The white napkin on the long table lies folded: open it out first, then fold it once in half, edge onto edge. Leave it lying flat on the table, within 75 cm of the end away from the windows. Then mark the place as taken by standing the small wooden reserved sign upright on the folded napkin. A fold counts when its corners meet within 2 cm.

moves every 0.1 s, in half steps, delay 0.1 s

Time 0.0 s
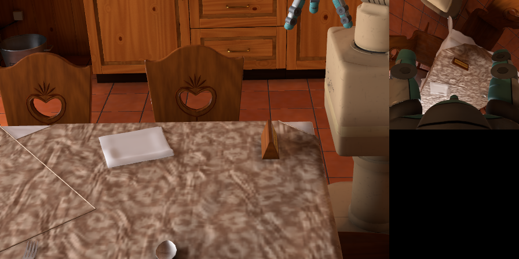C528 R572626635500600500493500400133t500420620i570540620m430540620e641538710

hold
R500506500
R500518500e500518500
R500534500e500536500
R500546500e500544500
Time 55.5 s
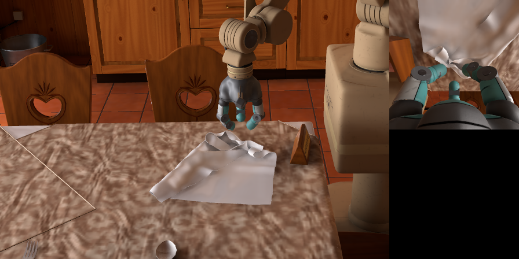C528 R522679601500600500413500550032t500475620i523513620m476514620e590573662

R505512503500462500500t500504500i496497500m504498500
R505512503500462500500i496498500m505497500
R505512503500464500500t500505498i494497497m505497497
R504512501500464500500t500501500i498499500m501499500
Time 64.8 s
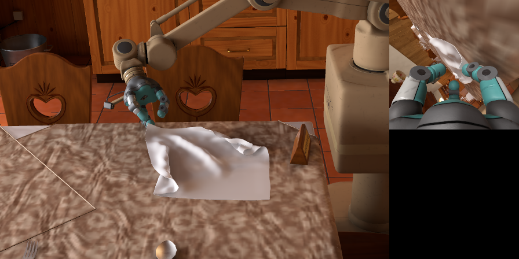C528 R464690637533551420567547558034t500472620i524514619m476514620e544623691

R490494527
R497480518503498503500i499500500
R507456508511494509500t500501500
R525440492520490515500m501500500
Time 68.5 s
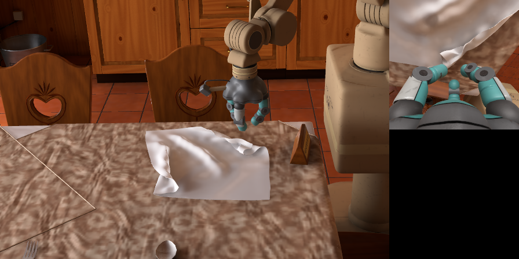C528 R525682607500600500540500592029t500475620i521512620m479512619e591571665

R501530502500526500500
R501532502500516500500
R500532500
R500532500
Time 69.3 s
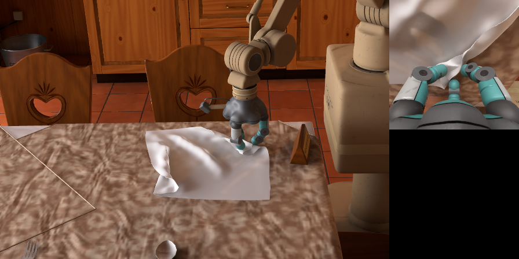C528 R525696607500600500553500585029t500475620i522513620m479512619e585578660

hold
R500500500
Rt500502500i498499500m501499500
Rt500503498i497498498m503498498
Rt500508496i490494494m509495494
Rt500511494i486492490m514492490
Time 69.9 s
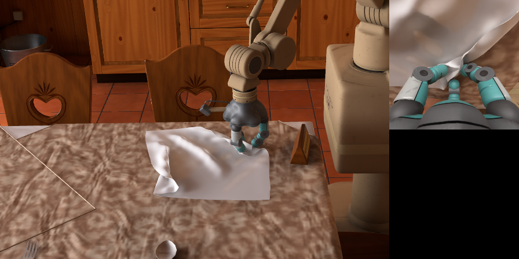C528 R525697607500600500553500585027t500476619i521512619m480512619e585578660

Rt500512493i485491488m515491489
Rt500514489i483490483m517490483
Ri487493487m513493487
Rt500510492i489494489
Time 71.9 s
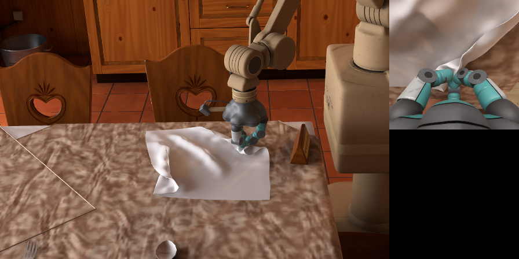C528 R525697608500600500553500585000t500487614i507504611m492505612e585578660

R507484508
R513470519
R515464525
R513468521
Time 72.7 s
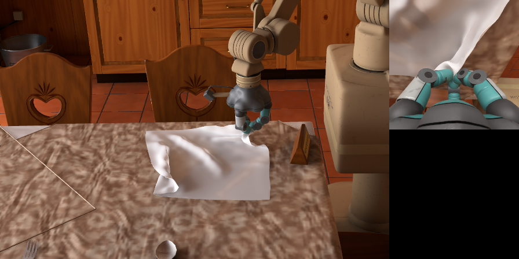C528 R528689612500600500553500585000t500487614i507504611m492505612e589572665

hold
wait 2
R504494505494498502500
R508492510489496504500
R510492518484492503500
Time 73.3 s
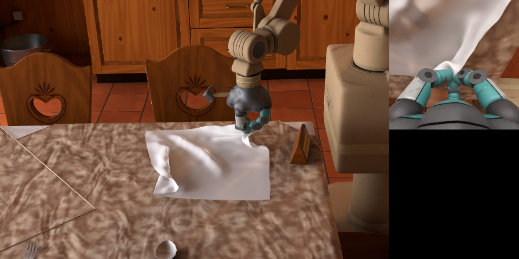C528 R528689613499600498552503585000t500487614i507504611m492505612e591570666

R514494523480490504500
R518498528475488506500
R520502533471486508500
R518506534471484508500i488493487
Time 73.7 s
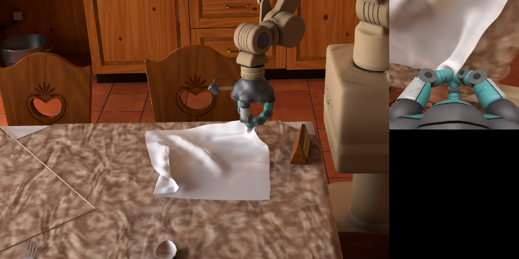C528 R531688617497599484546516587000t500487614i507504611m492505612e593567671

R519508532473484507500
R518512530473486507500
R518514530470486506500
R515516527472486505500
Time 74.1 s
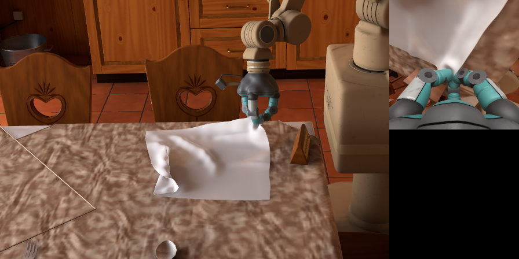C528 R535690625495592460533539586000t500487614i507504611m492505612e591565678

R514516523477488506500
R512516517480490504500
R508514512484492503500
R503508508
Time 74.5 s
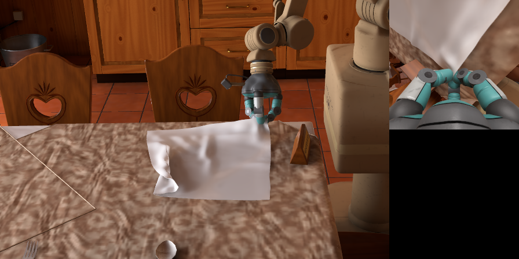C528 R538693629495584446525553581000t500487614i507504611m492505612e587568680

R501502502498498501500
hold
hold
hold
Rt500505496i494497494m507496493
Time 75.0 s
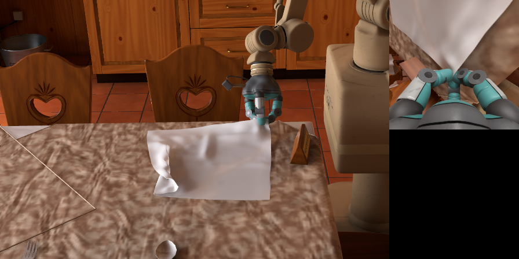C528 R538694630496582443523556579000t500487614i507504611m492505612e584569680

Rt500494502i507504504m494503503
Rt500486505i516509508m485509507
Rt500485505i518511508m483510508
Ri513508506
Ri507504502m493504502
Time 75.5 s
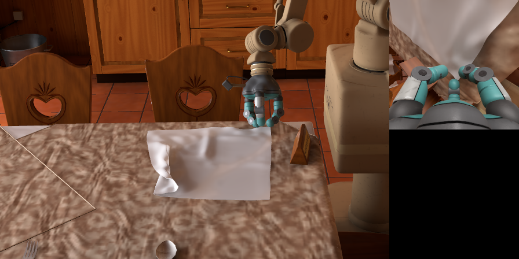C528 R538694630496582443523556579028t500474619i520512618m480512618e584569680

Rt500499501
R501498502
R502496512
R502494525
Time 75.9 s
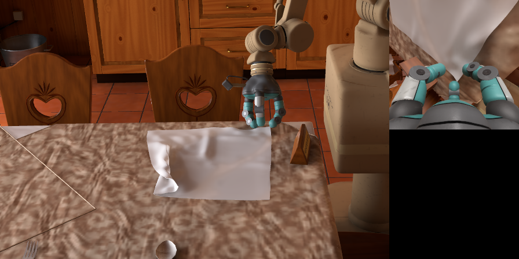C528 R538694631496582443523556579036t500471620i525514619m475514619e585569681

R501494529
R503490527
R496468512506496500500m501500500
R486446496511492503500i499500500
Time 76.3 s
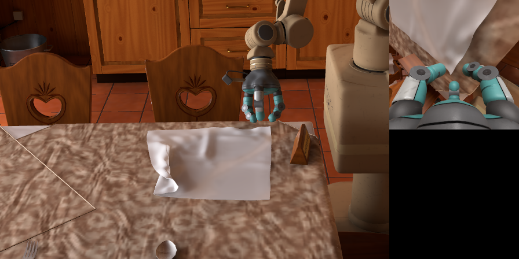C528 R538692636496582443523556580036t500472620i525514619m475514619e585567683

R471438472516490503500
R457440453518488503500t500501499
R447452437518486503500t500503498i498499499m501499499
R442464429518486503500t500505498i495497498m505497498
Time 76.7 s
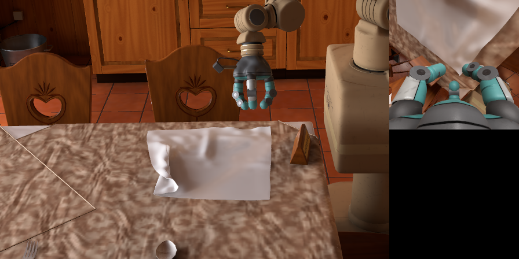C528 R530678627500589455513545589035t500473619i524514619m476514619e596562684

R440474423520488504500t500499500i501500500m500500501
R442480422520488504500t500501500i498499499m502499499
R442488420518486503500t500499501i501501501m499501501
R441492419518486503500t500501500i499499500m501499500
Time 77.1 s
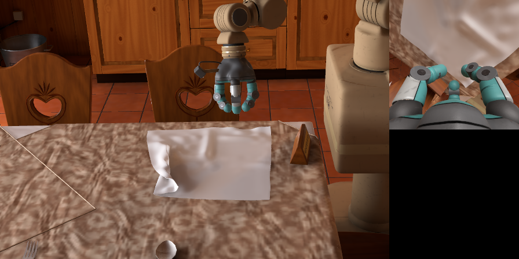C528 R519674612501595468505532594031t500474619i522513618m478513618e593565677

R441496419518488504500t500504498i494497497m506497497
R444498420518488504500t500508496i489494494m511494494
R444500420518486504500t500499501i501500501m499500501
R442502420518486504500
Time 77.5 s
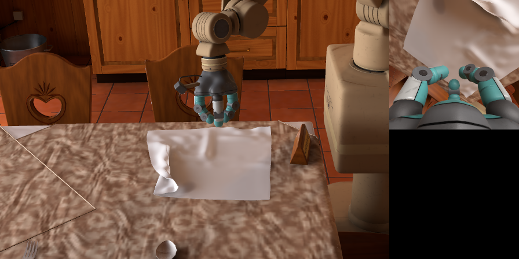C528 R505673592502599483493517598019t500479617i516509616m484510616e581579662

R444504420518488503500
R446506421518488503500i504502502
R451506430516488503500m498501501
R460506444512490504500
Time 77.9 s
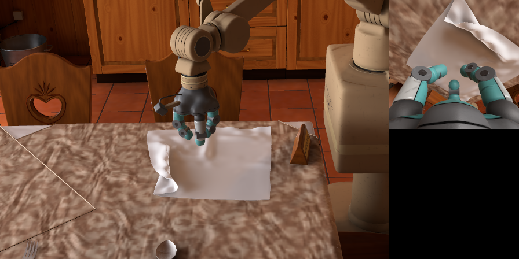C528 R493674575501600497483503599030t500474619i522513619m478512619e572601648

R477504470
R492500490501498502500
R500498500
R500500500500500500500
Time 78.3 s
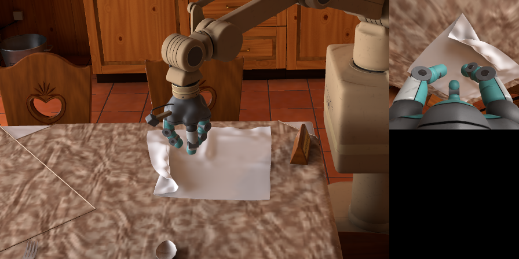C528 R490675571500600500481500598031t500474619i522513619m478513619e570610644

hold
hold
R494502496499490503500
R488506489497478505500
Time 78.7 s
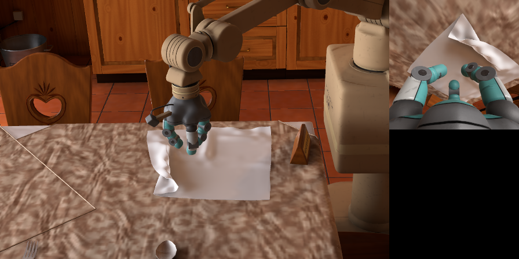C528 R490675571500600500480500598031t500474619i522513619m478513619e570610644

R485510486496472508500t500501500i499500500m501500500
R482512485497468509500
R480512484497466509500t500502499i497498498m503498498
R480516484497464509500t500501500i499500500m501500500
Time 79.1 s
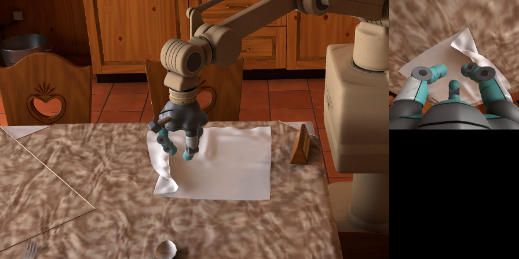C528 R487677568494600497459500591030t500475619i522513619m478513619e569613643

R482518485497464509500
R484520484497464509500
R485522486497464509500
R488524489496464508500
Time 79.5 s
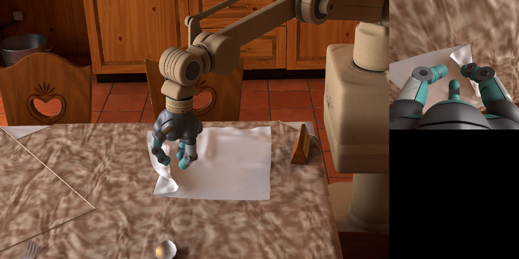C528 R482682563488599492434498575028t500476619i521512619m479512619e568619642

R492526494496466508500
R495526497496470508500
R500528500497482505500
R500532500
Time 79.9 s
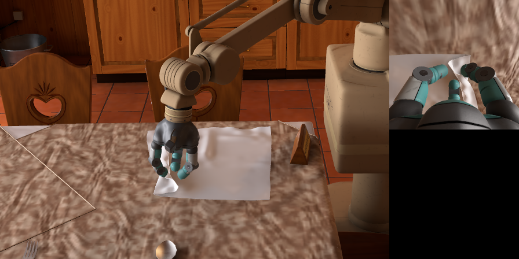C528 R481688563486598487420496559028t500476619i522512619m479512619e568619642

R500534500
R500532500
R502528499
R502522499t500502500i499499500m501499500
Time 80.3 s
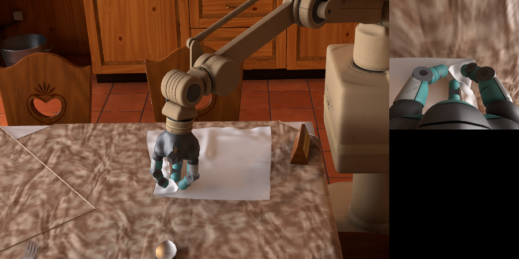C528 R481695562486598487419496559028t500476619i522512619m479512619e567622642

R500514500t500501499i498499499m502499499
R501506502t500506497i492496495m508495495
Rt500502500i498499500m502499500
R500502500t500503501i497498503m503498504
